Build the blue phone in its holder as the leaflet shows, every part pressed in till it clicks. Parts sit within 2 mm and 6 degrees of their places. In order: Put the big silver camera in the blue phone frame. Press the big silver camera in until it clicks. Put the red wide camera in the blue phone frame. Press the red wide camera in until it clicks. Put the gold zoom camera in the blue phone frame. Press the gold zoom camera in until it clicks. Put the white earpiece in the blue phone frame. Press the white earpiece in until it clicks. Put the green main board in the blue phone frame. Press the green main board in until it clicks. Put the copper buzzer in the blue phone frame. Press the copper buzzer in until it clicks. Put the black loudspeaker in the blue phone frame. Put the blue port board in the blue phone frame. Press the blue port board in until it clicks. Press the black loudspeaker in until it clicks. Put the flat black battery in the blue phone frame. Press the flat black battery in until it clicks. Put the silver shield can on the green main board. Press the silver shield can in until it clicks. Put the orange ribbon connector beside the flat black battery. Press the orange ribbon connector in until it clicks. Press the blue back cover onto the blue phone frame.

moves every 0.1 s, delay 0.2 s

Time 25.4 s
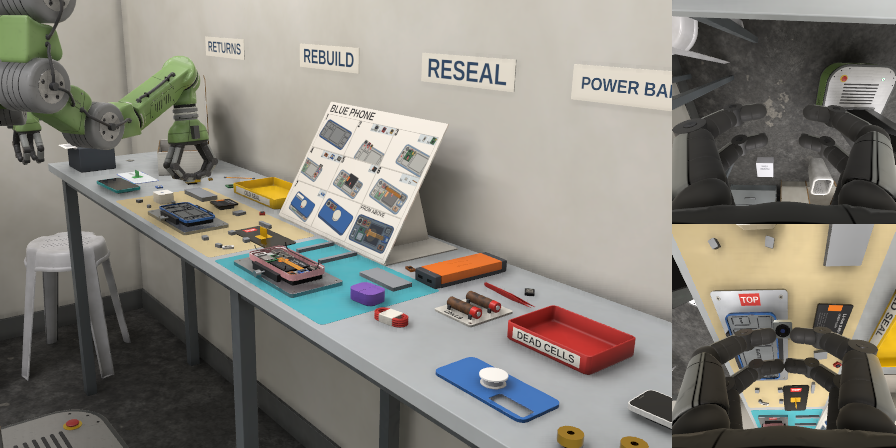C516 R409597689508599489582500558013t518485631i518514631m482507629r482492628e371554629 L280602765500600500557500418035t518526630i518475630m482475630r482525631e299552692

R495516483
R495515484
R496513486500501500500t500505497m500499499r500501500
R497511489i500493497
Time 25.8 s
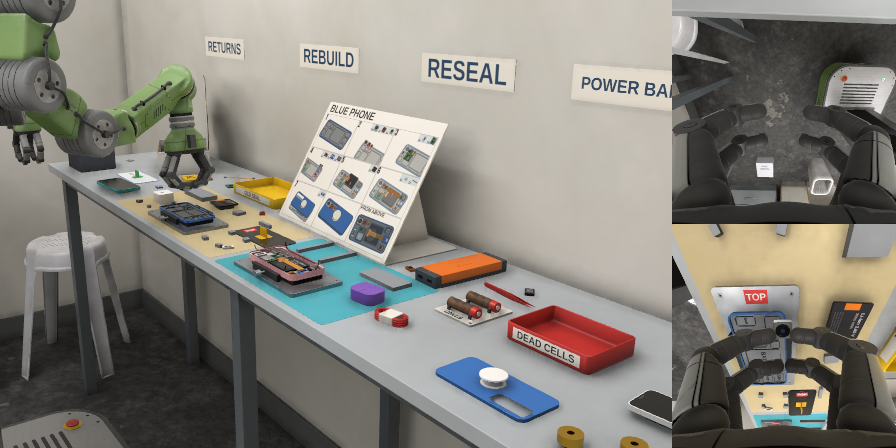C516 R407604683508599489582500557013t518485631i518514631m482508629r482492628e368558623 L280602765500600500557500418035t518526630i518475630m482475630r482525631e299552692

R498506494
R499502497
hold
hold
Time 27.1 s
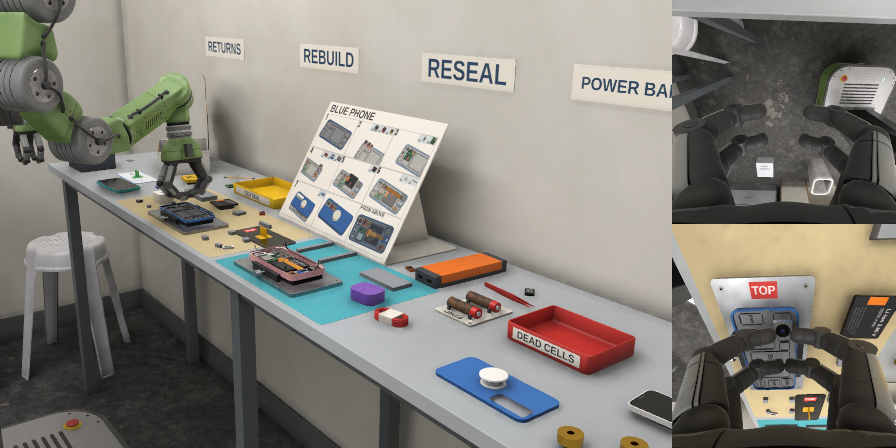C516 R407607680508599488582500557013t518485631i518514631m482508628r482493628e367560620 L280602765500600500557500418035t518526630i518475630m482475630r482525631e298552692

hold
R500503499500499500500
R500507499
R500507499500499501500
R500506499
R500503499501500500500
Rt500503498i500496498r500499500
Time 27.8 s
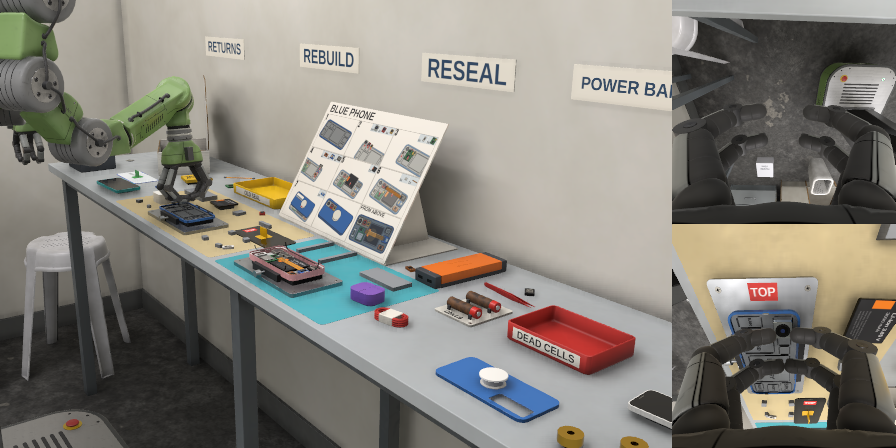C516 R407609680508599488581501558013t518485631i518514631m482508628r482493628e367561621 L280602765500600500557500418035t518526630i518475630m482475630r482525631e299552692

Rt500501499i500498499r500499500
Rt500499500i500501500m500501500
Rt500498500m500502500r500499500
Rt500497500i500503500m500503500r500498500
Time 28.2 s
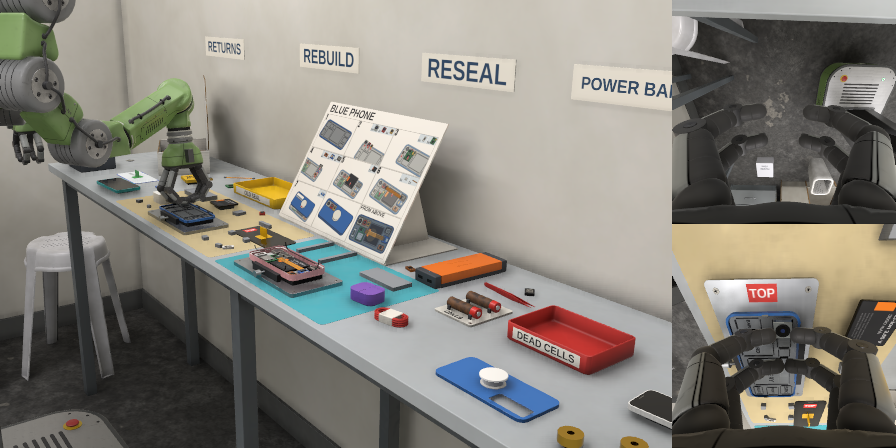C516 R407610680508599489582500558013t518485631i518514631m482508628r482492628e366561620 L280602765500600500557500418035t518526630i518475630m482475630r482525631e299552692

Rt500496500i500505500m500507501r500493501
Rt500498500i500504500m500508502r500492502
Ri500502500m500507502r500493502
hold
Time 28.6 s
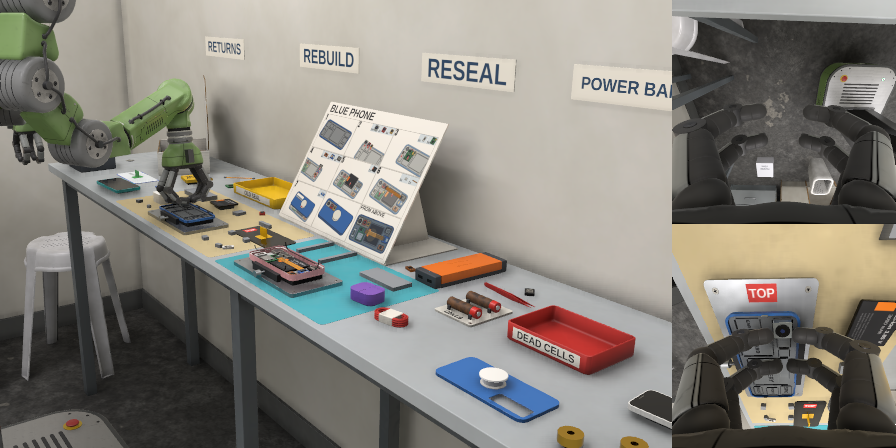C516 R407610680508599489582500558020t518481631i518518631m482513629r482488629e366561620 L280602765500600500557500418035t518526630i518475630m482475630r482525631e298552692

hold
Rr500498501
R500496499498500498500
R500492499495500497500
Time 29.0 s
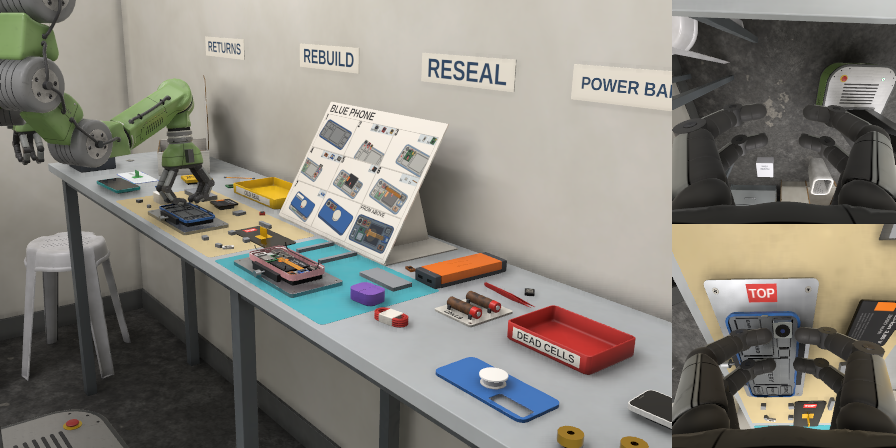C516 R407610680508599489582500558022t518481631i518519631m482518630r482482630e366561620 L280602765500600500557500418035t518526630i518475630m482475630r482525631e298552692

R499492499494500496500
R499495499495500496500t500504500i500497500m500498501r500503500
R499497499497500497500t500506500i500495500m500496501r500505500
R499498499499500499500i500495500m500495500r500505500
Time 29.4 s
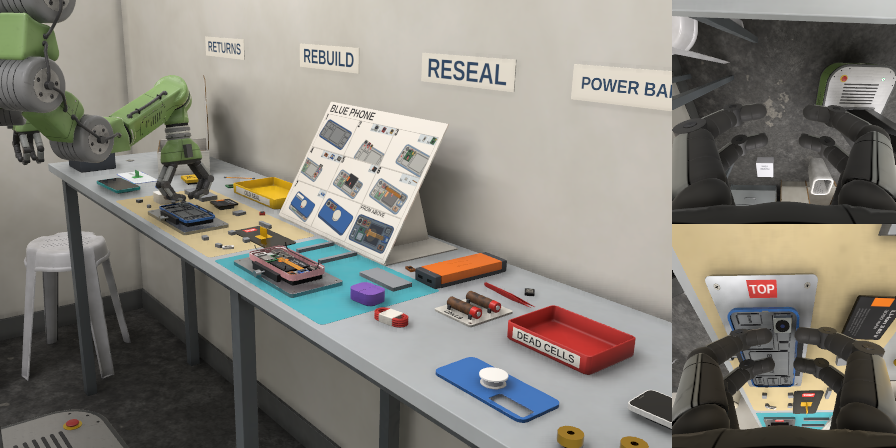C516 R407607680513597481581500558018t518483631i518517631m482517631r482483631e367559623 L280602766500600500557500418035t518526630i518475630m482475630r482525631e299552692

Rt500504500i500494500m500495500r500505500
R500501498t500503500m500495500r500505500
Rt500500499i500499500m500499500r500501500
R500501499t500501499i500496498m500496498r500504498
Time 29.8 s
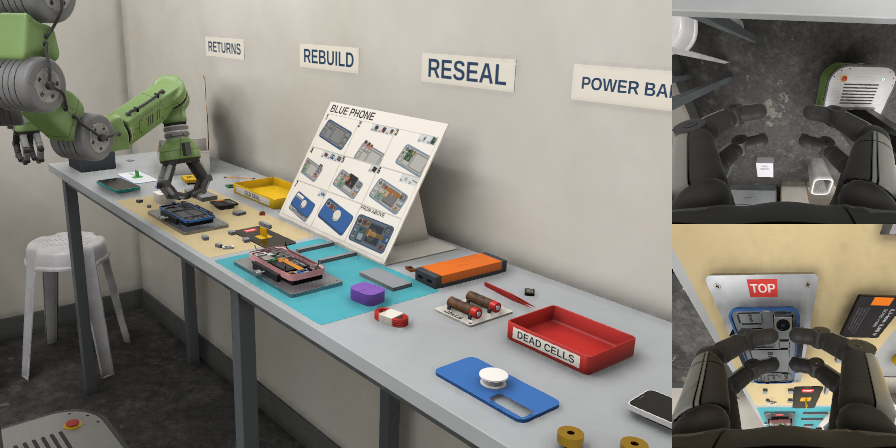C516 R407607680514597480581500558007t518489631i518511631m482511631r482489631e367559623 L280602765500600500557500418035t518526630i518475630m482475630r482525631e298552692

R500501499t500501500i500499500m500499500r500501500
R499502499t500501500i500497499m500497499r500503499
R499505499t500503499i500495498m500495498r500505498
R500507499t500501500i500501500m500501500r500499500
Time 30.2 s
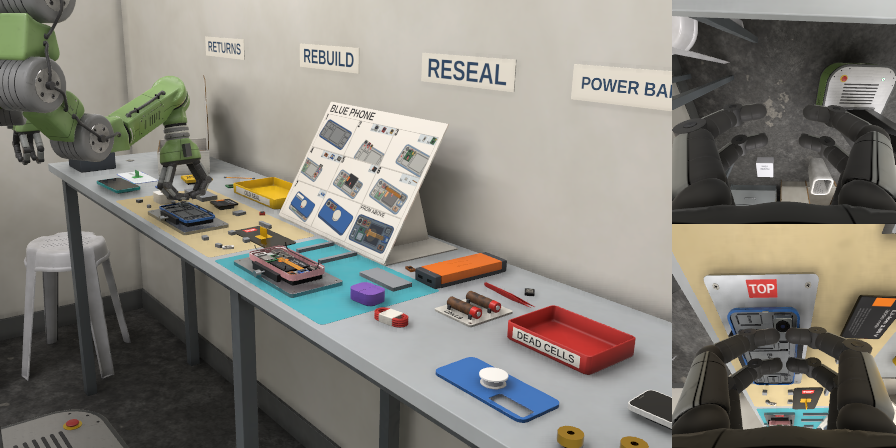C516 R407608680514597480581500558004t518489630i518509630m482509630r482491630e367559623 L280602766500600500557500418035t518526630i518475630m482475630r482525631e299552692

R500508499i500502501m500502501r500498501
R500510498t500499502
R500513497t500498503i500504503
R500515498i500505504
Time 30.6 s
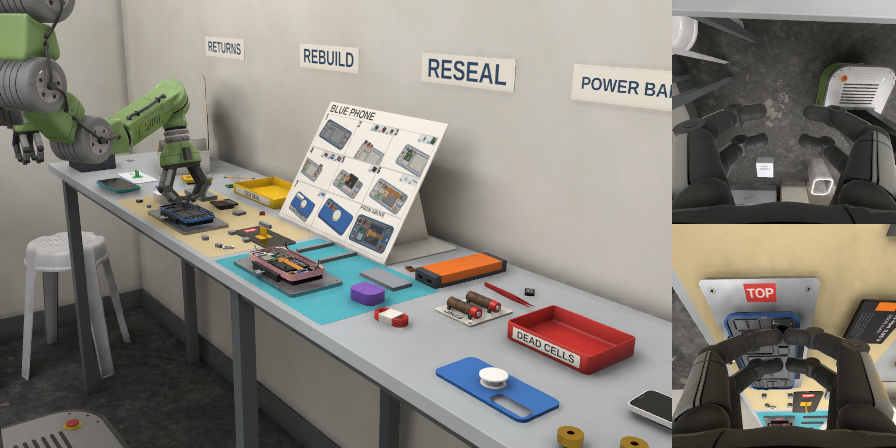C516 R407610680514597481581499558000t518491628i518507628m482509630r482491630e367560623 L280602765500600500557500418035t518526630i518475630m482475630r482525631e299552692

Rt500498505
R500513498t500496505m500499500r500501500
R500509498i500504504m500501500r500500499
R500504498t500497504r500499500
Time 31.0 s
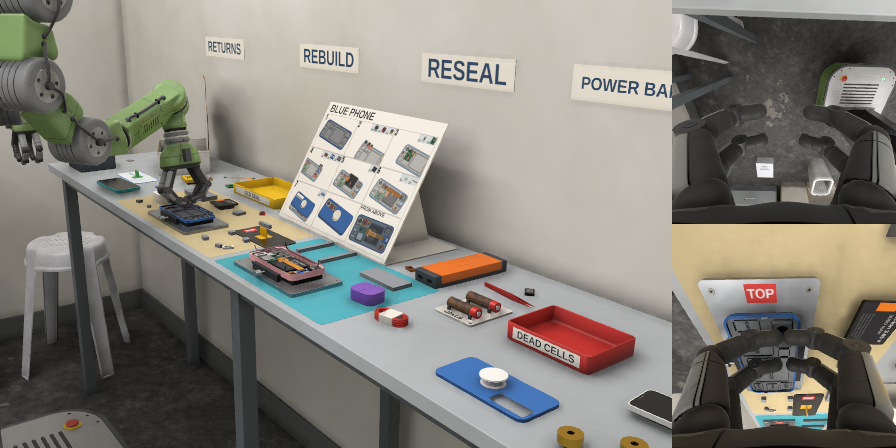C516 R407610680514598483581499558000t518491627i518507627m482509630r482490630e367561623 L280602765500600500557500418035t518526630i518475630m482475630r482525631e299552692

R500498498m500503500r500497500
R500491498t500496503i500505503m500502500
R499484498t500496502i500505502
R499480498t500499501i500502501
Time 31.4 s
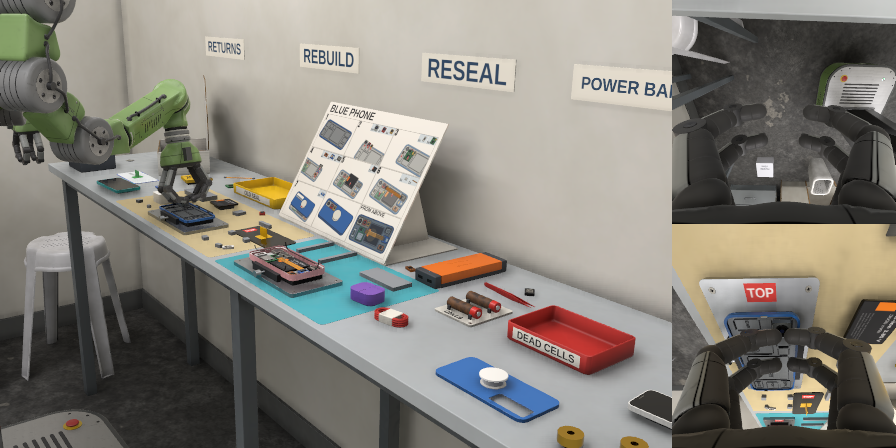C516 R407609680513597481581500558006t518489630i518510630m482512630r482489630e367560623 L280603766500600500557500418035t518526630i518475630m482475630r482525631e298552692

R499483498
R500488499t500501500
R500494499
R500498499
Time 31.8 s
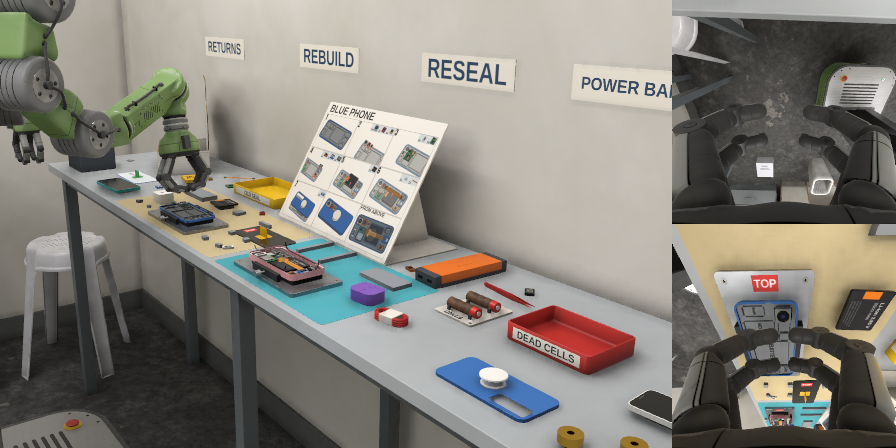C516 R407602680514597481581500558009t518488631i518512631m482512630r482488630e367556624 L280602765500600500557500418035t518526630i518475630m482475630r482525631e298552692

hold
hold
hold
R505499499501494501500t500494500i500505499m500506500r500495500 L512499505500504501500t500493500i500505500m500505500r500495500
R511499499503487503500t500493500i500506499m500507500r500493500 L525499512499508501500
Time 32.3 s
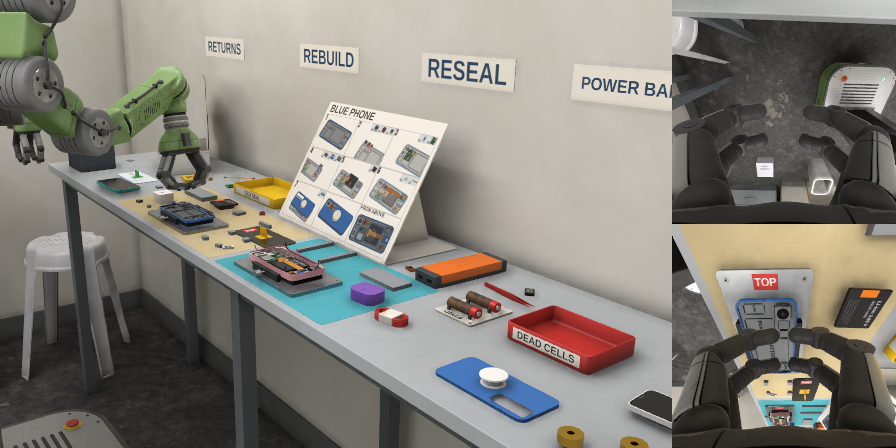C516 R407601680514597480581500558008t518488631i518512631m482512630r482488630e367556624 L280602766500600500557500418035t518526630i518475630m482475630r482525631e298552692

R516499499505481504500i500505500 L538499515499515501500r500495500
R520499499505477505500 L548498515500521501500t500498500i500505500m500505500r500495500
R522498499505475506500 L553498511500526501500t500499500
R523498499505473507500i500501500 L554498507500529500500t500498500r500498500
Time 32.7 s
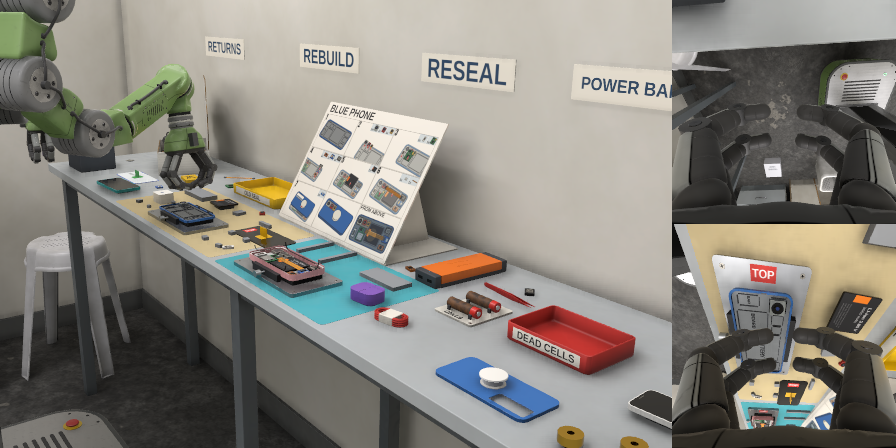C516 R412601680513598488567500574020t518482631i518518630m482518630r482482630e368557622 L293602771498600499543500410024t518519631i518479630m482479630r482520631e300551696

R523498498504473508500 L555498504500531500500t500500499i500503499m500503499r500496498
R524498498503474508500 L556497501500533499500t500495497i500510495m500510495r500489495
R524498499503474508500e518487508 L556497499500534499500t500499499i500502499m500502499r500498499e512505509
R524498499502473508500 L557497497500534499500t500500501i500497502m500497502r500504502
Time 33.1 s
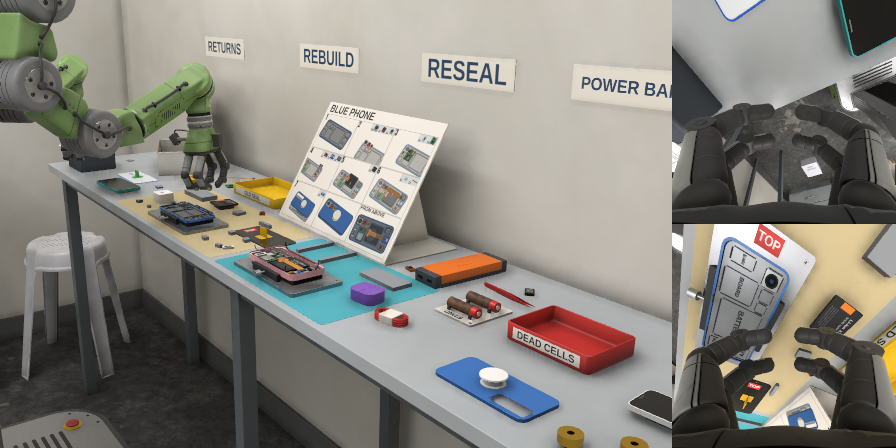C516 R422600681504600498533501594022t518481631i518519631m482519631r482481630e374555623 L316602774496600500501500400018t518518630i518484630m482484630r482515629e304551700

R524498498501473508500 L557497496500533499500
R525499498500475508500 L557497495500533500500
R525503499500479506500 L558498495501532500500
R524508500500485504500 L558499496501531500500
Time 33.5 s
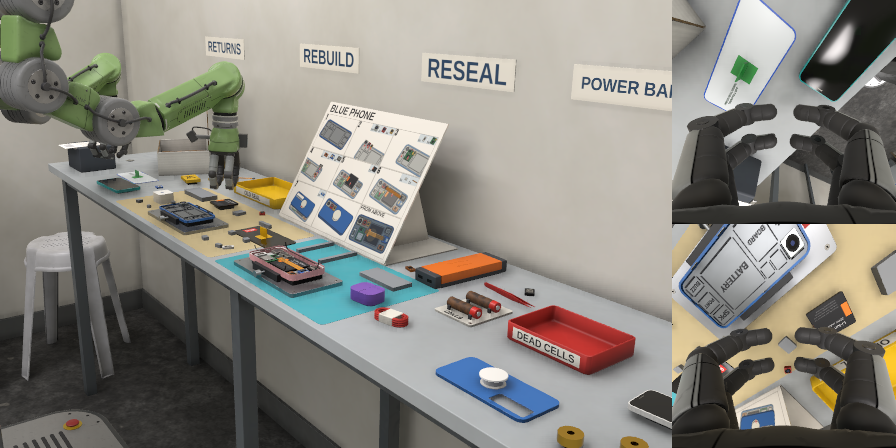C516 R432600680492600499494500600022t518481631i518519631m482519631r482481630e384548628 L341601773496600501452499412017t518517630i518484630m482484630r482516630e311552704

R522513501500491502500 L559499498501529500500
R520516501 L559500499502528500500
R517516501 L559501501502526500500
R513513501 L558502503503523500500
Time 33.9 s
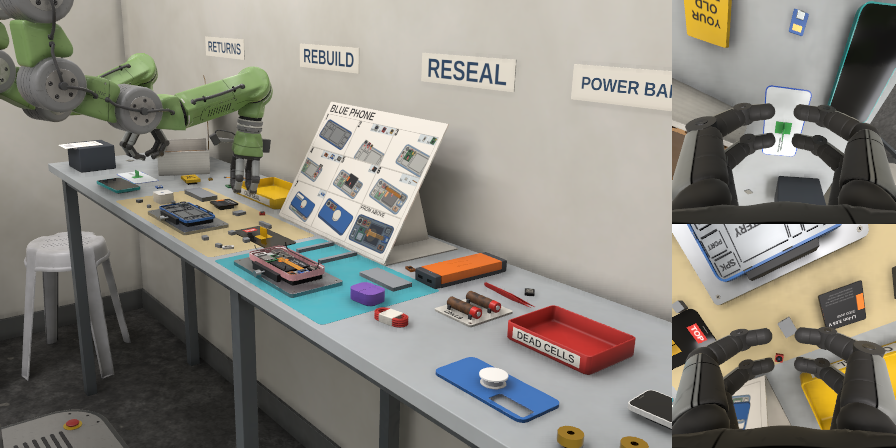C516 R442604681486599496475500597022t518481631i518519631m482519631r482481630e393546633 L367601772496600505418499442018t518517630i518483631m482483631r482517630e323551710

R507507500 L554502505503520500500
R502502499 L549502506503517500500
L542502506503514499500
L535502506503511499500
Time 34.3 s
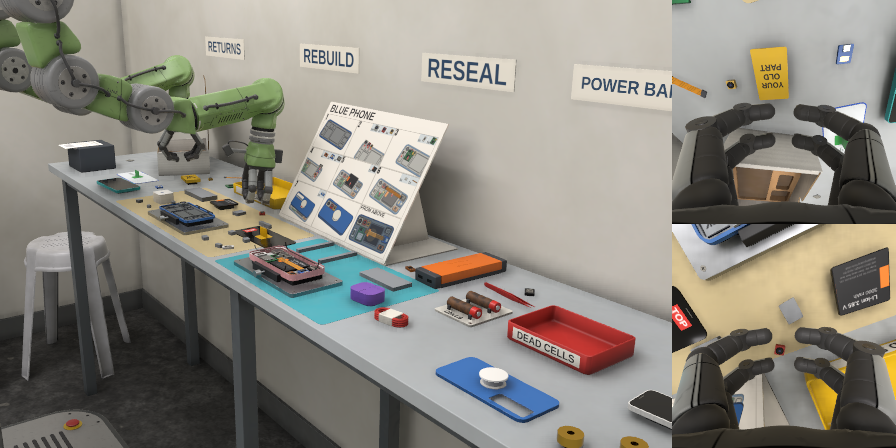C516 R447609681486599496475500597022t518481631i518519631m482519631r482481630e396546634 L391602773496600509404499472018t518517630i518483631m482483631r482517630e338546717

L529502506503509499500
L524502506502507499500
L513501503501504499500
hold
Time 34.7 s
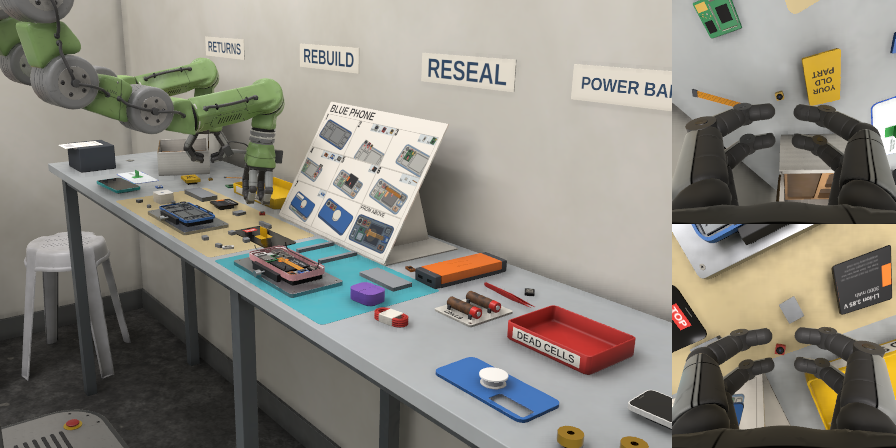C516 R447609681487599497475500597022t518481631i518519631m482519631r482481630e395546634 L408604776498599513401499490018t518517630i518483631m482483631r482517630e348541720

hold
L498499500
hold
R499500499500500501500
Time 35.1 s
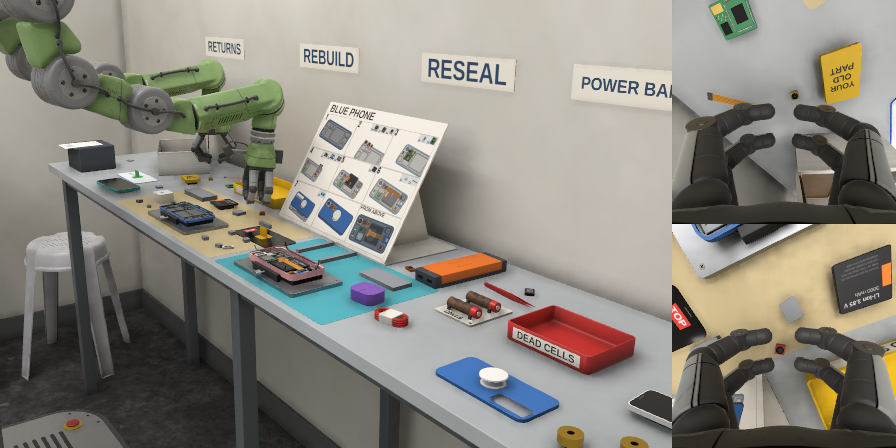C516 R447609681487599497475500597022t518481631i518519631m482519631r482481630e395546634 L409604776499599513400500491018t518517630i518483631m482483631r482517630e348540721

R499502498499500503500
R499503497498501506500 L499499499
R499506496498502508500
R499508496498502508500
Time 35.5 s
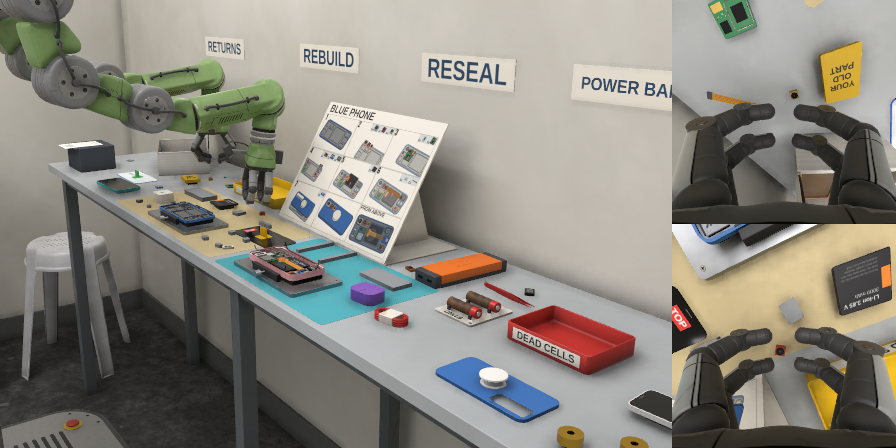C516 R447610681483599496475500597022t518481631i518519631m482519631r482481630e398545635 L409604777499599513400500491018t518517630i518483631m482483631r482517630e348540721

R498510496
R499510498
R498507499
hold
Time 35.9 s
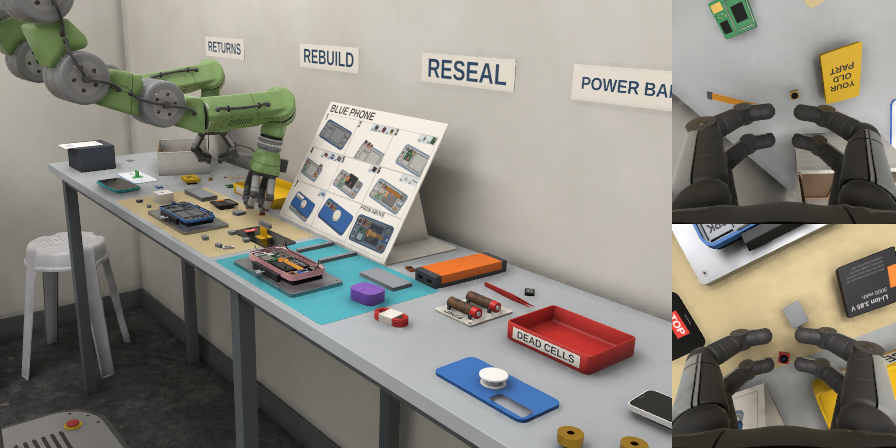C516 R446615680475597494477500597022t518481631i518519631m482519631r482481630e401544637 L409604777499599514400500491018t518517630i518483631m482483631r482517630e348541721

R499499499500500500500
Rt500503500i500497500m500497500r500502500
Rt500505500i500495500m500495500r500505500
Rt500505500i500495500m500495500
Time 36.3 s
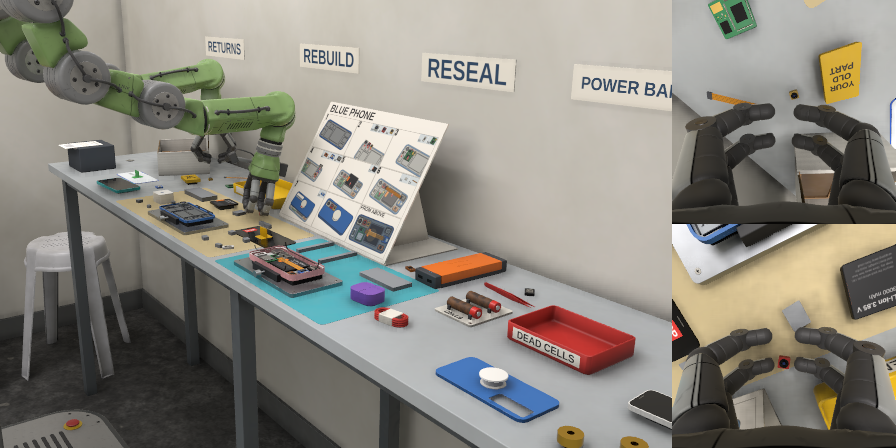C516 R446615680475597494477500597020t518482631i518518631m482518631r482481630e401544637 L409604777499599514400500491018t518517630i518483631m482483631r482517630e348540721

Rt500504500i500495500m500495500r500505500
Rt500503500i500495500m500495500r500505500
Rt500503500i500496500m500496500r500505500
Rt500501500i500499500m500499500r500501500
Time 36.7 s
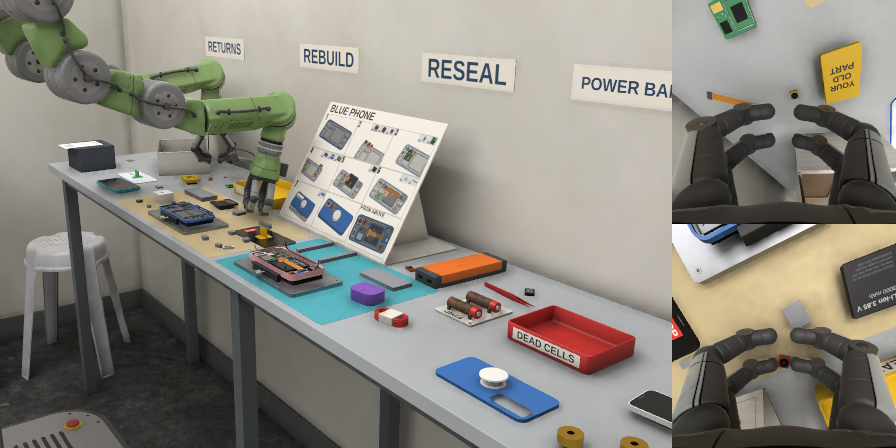C516 R446615680475597494477500597010t518487631i518513631m482513631r482486630e401544637 L409604777499599513400500491018t518517630i518483631m482483631r482517630e348540721

Rt500500499i500498499m500496498r500504498
Rt500501498i500496497m500494496r500506496
Rt500501498
Ri500497498m500493496
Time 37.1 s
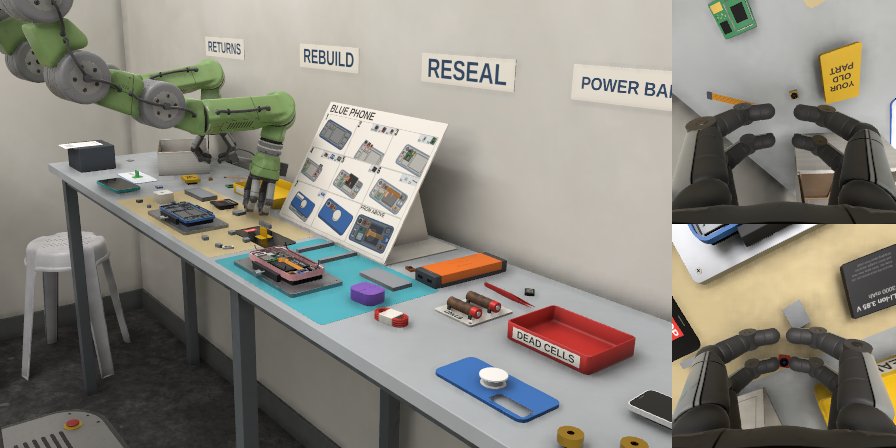C516 R446615680475597494477500597004t518489630i518509630m482513631r482487631e401544637 L409604777499599513400500491018t518517630i518483631m482483631r482517630e348540721

Rt500501499i500498499m500492496r500507496
Rt500501499i500497499m500491495r500508496
R499500499
Rt500501500i500498499
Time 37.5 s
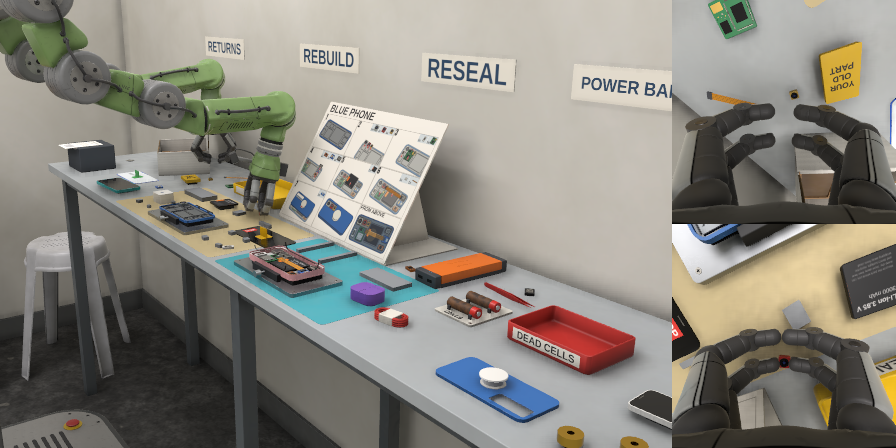C516 R446615680475597494477500597000t518490628i518505627m482512631r482487631e401544637 L409604777499599514400500491018t518517630i518483631m482483631r482517630e348540721

Rt500501500
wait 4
R499499499
R499496499
R499492499
R499487499
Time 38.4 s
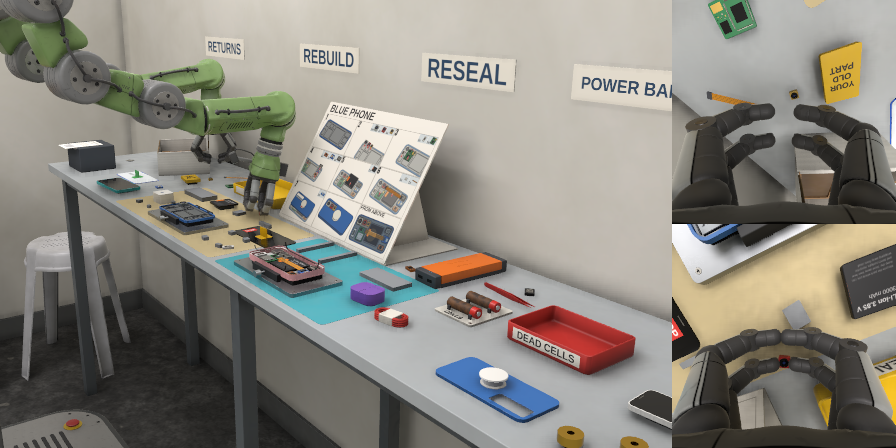C516 R446615680475597494477500597000t518491628i518505627m482512630r482487630e401544637 L409604777499599513400500491018t518517630i518483631m482483631r482517630e348540721

R499484499
R499483499
R499485499
R499490499
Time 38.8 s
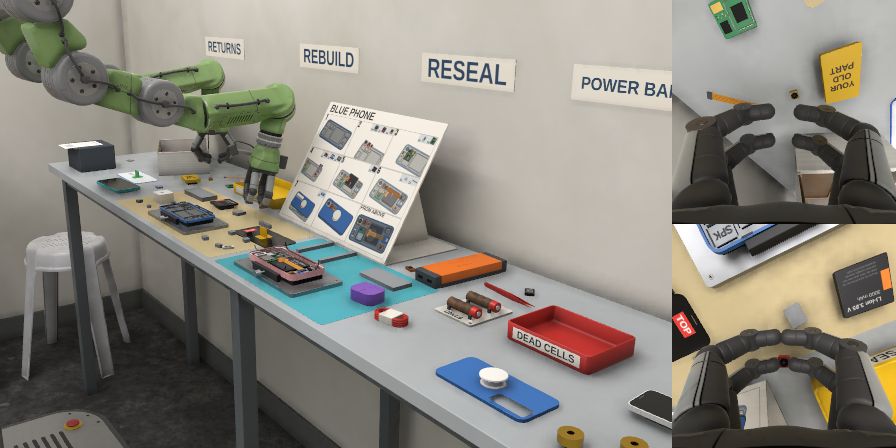C516 R446608680475597494477500597000t518491628i518505627m482512630r482487631e401542636 L409604777499599514400500491018t518517630i518483631m482483631r482517630e348540721

hold
hold
hold
R489495499500498500500
R477490498500495500500
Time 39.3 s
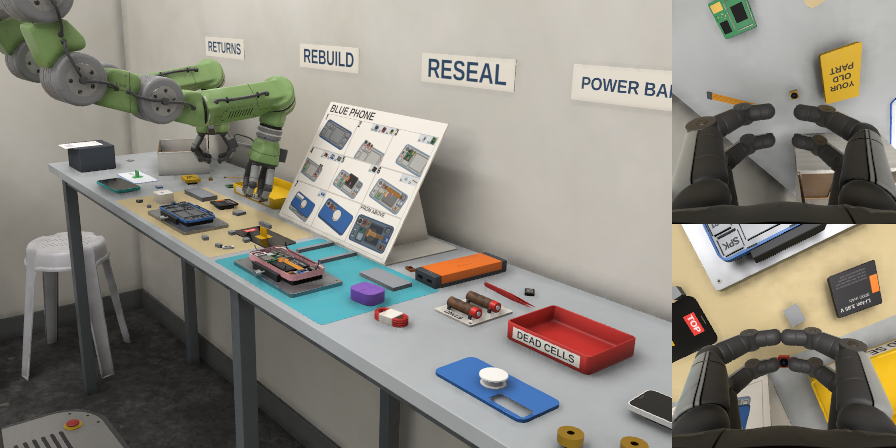C516 R446606680475597494477500597000t518491628i518505627m482512630r482487631e401541636 L409604777499599513400500491018t518517630i518483631m482483631r482517630e348540721

R465490497500491500500
R457492497500489500500
R452496496500487500500
R450498497500487501500
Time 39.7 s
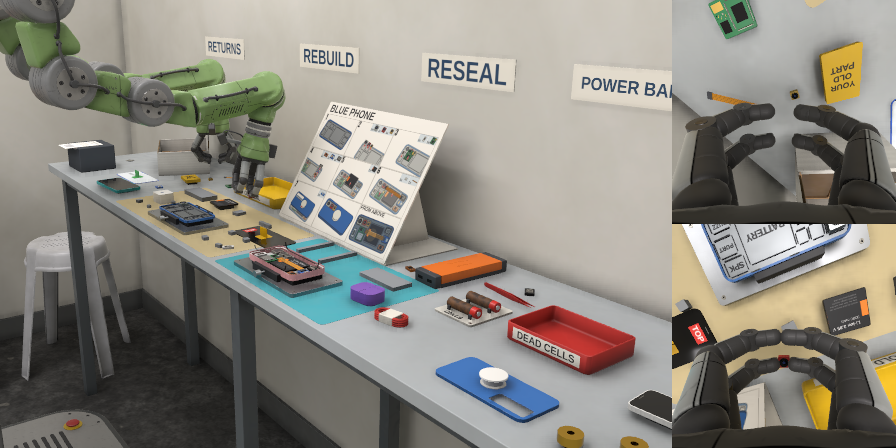C516 R436603679476597492468500595000t518491628i518505627m482512630r482487631e390543633 L409604777499599513400500491018t518517630i518483631m482483631r482517630e348540721

R451500497500487501500e472501488 Le502500501
R454501497500487501500
R461502497500490501500
R470504498499493501500
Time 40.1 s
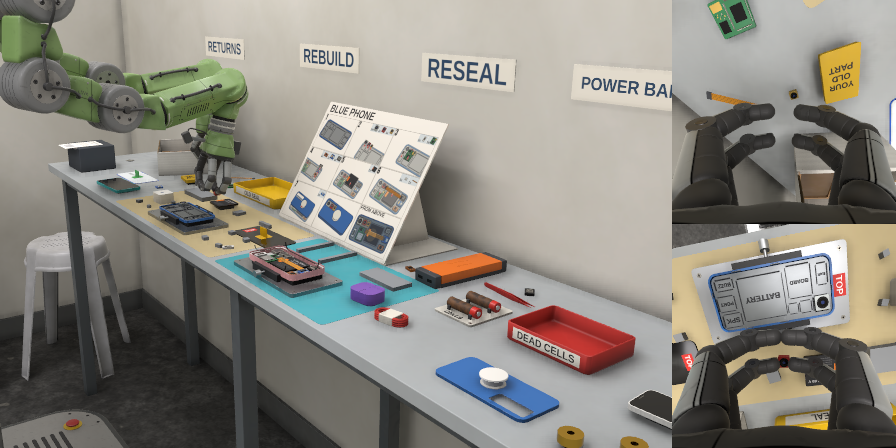C516 R415602678478597488451500587000t518491628i518505627m482512630r482487631e377545626 L409604777499599513400500491018t518517630i518483631m482483631r482517630e348541721

R479507499
R485510499
R492507499
R497502499
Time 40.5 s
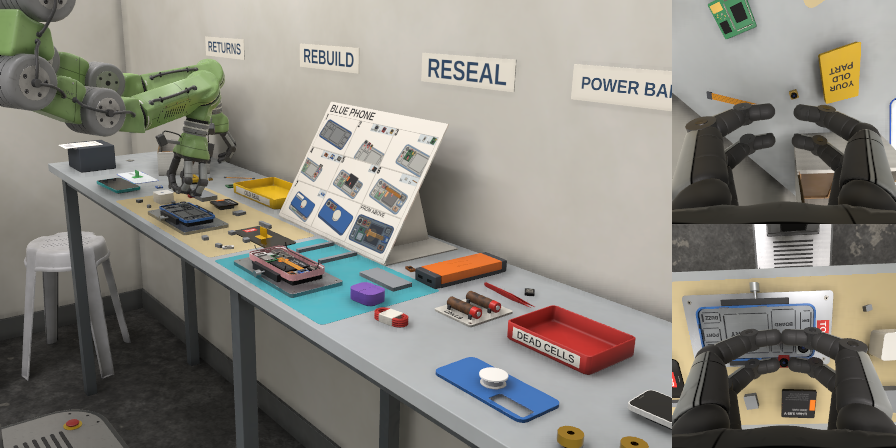C516 R403605678479597485444500583000t518491628i518505627m482512630r482487631e372547624 L409604777499599513400500491018t518517630i518483631m482483631r482517630e348541721

hold
hold
hold
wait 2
R500503498 Le502504501
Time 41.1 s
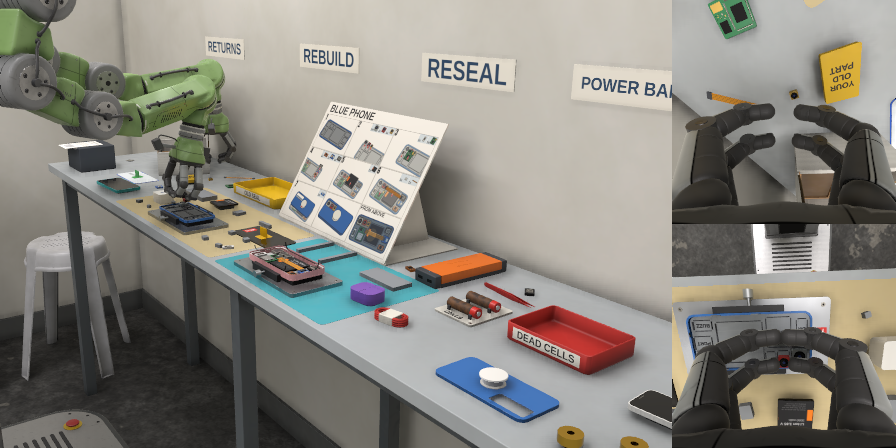C516 R402606678478596485444500583000t518491628i518505627m482512630r482487631e372548623 L409604777499599513400500491018t518517630i518483631m482483631r482517630e348541721

R500506498501500499500
R499507498
R499505499
hold
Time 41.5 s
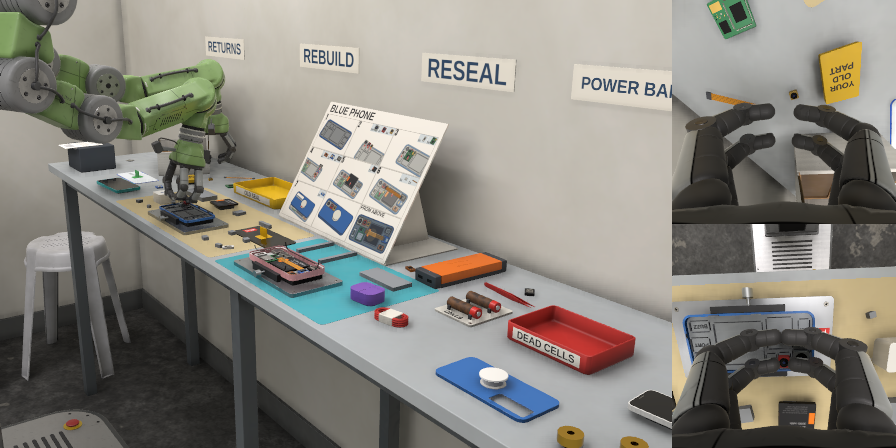C516 R402609677479597486444500583000t518491628i518505627m482512630r482487631e371550623 L409604777499599514400500491018t518517630i518483631m482483631r482517630e348542721

R500501499
Rt500499501i500502501m500495497r500506497
Rt500496502i500507502m500500499r500501499
Rt500494502i500511503m500504500r500497500
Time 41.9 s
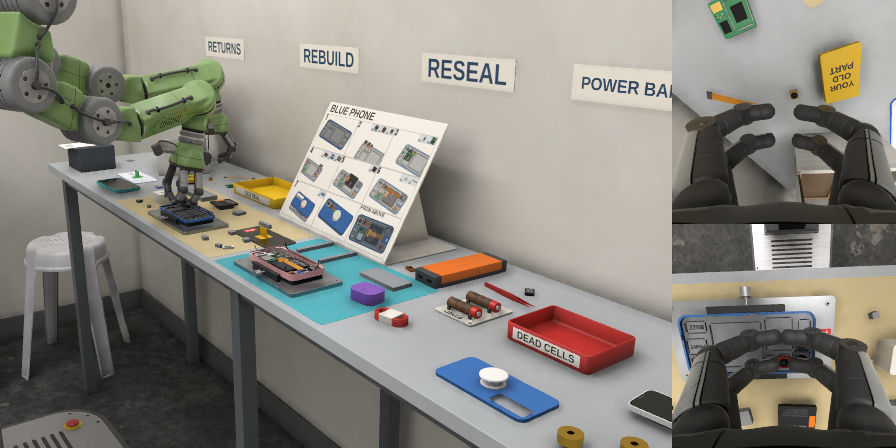C516 R402609678479597486444500583000t518490629i518506628m482512630r482487631e371550623 L409604777499599514400500491018t518517630i518483631m482483631r482517630e348542721

Rt500495501
Rm500505501
hold
Rm500504501
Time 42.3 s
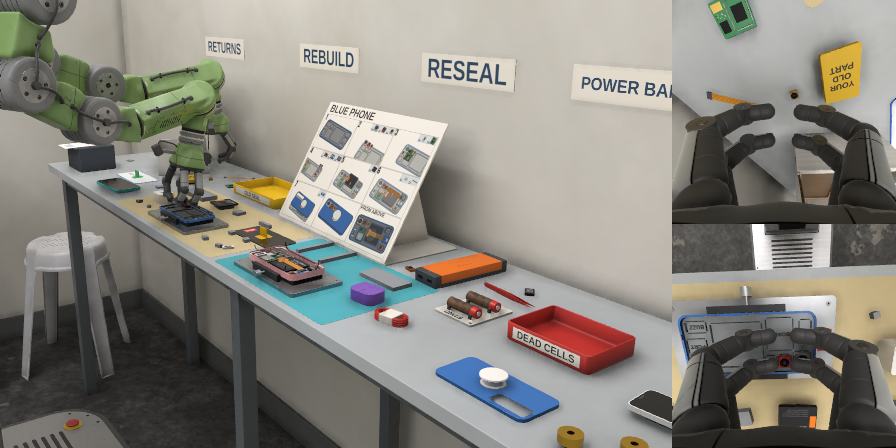C516 R402609677479597486444500583015t518485630i518515630m482515630r482485631e371550623 L409604777499599513400500491018t518517630i518483631m482483631r482517630e348542721

R499499500
R499497500
R499494499m500502501
R499494498501500499500m500499500
R498496497t500503500i500498500m500497500r500503500
